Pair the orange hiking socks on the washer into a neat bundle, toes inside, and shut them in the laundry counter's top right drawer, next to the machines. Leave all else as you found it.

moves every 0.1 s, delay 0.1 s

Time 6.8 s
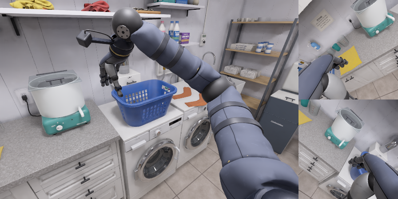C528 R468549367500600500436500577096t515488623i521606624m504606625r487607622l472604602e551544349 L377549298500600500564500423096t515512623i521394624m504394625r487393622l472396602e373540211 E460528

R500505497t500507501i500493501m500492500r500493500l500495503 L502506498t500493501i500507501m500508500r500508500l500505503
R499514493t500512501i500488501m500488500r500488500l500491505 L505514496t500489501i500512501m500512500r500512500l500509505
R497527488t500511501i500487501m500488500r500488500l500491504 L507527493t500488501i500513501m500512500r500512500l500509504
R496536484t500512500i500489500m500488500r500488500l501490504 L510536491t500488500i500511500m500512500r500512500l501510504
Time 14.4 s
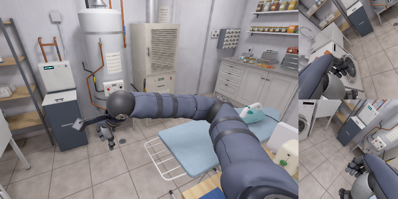C528 R463593348500600500436500577042t515519624i521575625m504575625r488576622l472578609e558562347 L389593288500600500563500423042t515481624i521425625m504424625r488424622l473422609e372559193 E460528

B573500500
B574500500
B576500500
B576500500
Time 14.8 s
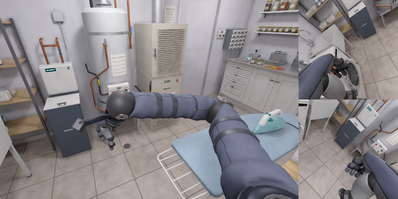C528 R463593348500600500436500577042t515519624i521575625m504575625r488576622l472578609e555562350 L389593288500600500563500423042t515481624i521425625m504424625r488424622l473422609e370559196 E460528

B576500500
B576500500
B577500500
B576500500
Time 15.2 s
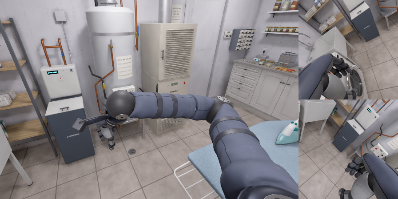C528 R463593348500600500436500577042t515519624i521575625m504575625r488576622l472578609e555562350 L389593288500600500563500423042t515481624i521425625m504424625r488424622l473422609e370559196 E460528

B575500501
B575500501
B574500500
B572500500
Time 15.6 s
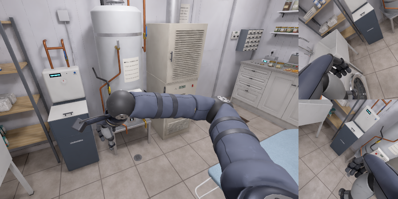C528 R463593348500600500436500577042t515519624i521575625m504575625r488576622l472578609e555562350 L389593288500600500563500423042t515481624i521425625m504424625r488424622l473422609e370559196 E460528

B571500500
B569500500
B567500500
B565500500
